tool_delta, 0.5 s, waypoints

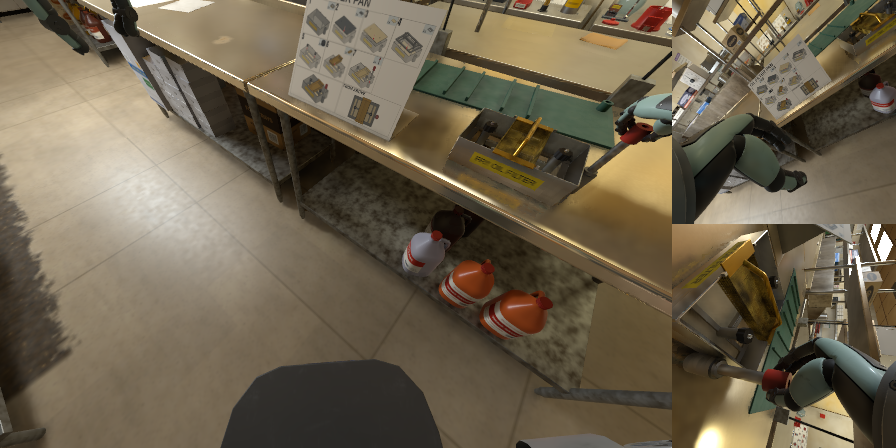R 586 249 390, 60 75 28, -40 -3 92, 19, tips 12 23 104, 20 54 106, 5 53 105. L -238 80 290, 1 100 0, -35 0 -94, 40, tips 13 -13 105, 20 -66 105, 5 -65 105. Base. Camera 1288, 1 83 56, 100 -1 0

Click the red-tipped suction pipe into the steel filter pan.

R502500504501501500485t506525491i497484494m500491497 L501499500500500500501t500500500i500500500m500500500
